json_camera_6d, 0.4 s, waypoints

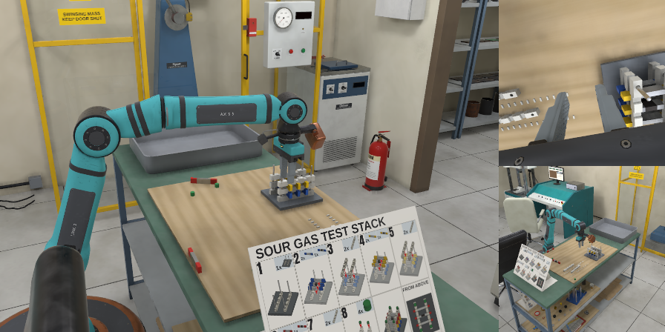R 119 34 1453, -1 92 40, -44 -36 82, 34. Base. Camera 758, 1 -92 -39
{"arm": {"position": [0.119, 0.034, 1.453], "rotation": [-0.896, 0.170, -0.410, -0.444, -0.361, 0.820], "gripper": 0.034}, "base": [0.000, 0.000, 0.000]}

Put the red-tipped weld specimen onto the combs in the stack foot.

{"arm": {"position": [0.100, 0.128, 1.318], "rotation": [-0.884, 0.177, -0.433, -0.468, -0.351, 0.811], "gripper": 0.034}, "base": [0.000, 0.000, 0.000]}
